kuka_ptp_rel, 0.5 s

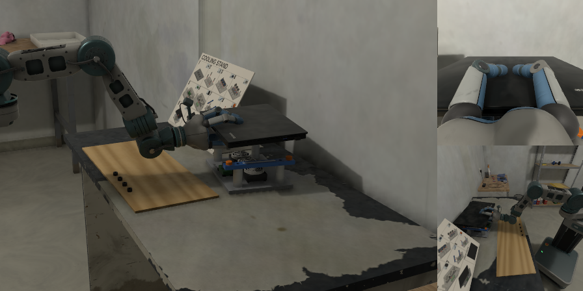R joints 42 17 75 85 -15 -77 121, 550 -654 158, 56 -82 13, -53 -48 -70, 22, tips 0 -20 156, 20 0 157, 0 21 156, -21 0 156. Torso joints 575. Base. Camera -1012 -1143 641, 90 31 -32, 33 -94 1

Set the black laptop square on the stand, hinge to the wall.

PTP_REL {A1 1.19, A2 -0.97, A3 2.05, A4 0.11, A5 -0.55, A6 0.77, A7 -0.60}
GRIP(7.3)
SET_middle({middle_x 0.0, middle_y 0.0, middle_z 1.0})
